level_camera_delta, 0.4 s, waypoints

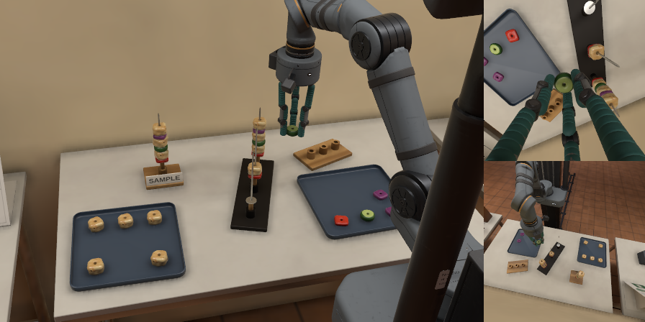R 139 731 1159, -1 100 0, -92 -1 -40, 33. Base. Camera 939, 1 58 81, 100 -2 0

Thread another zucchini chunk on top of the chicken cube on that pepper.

R416472513500500500495 B500500500
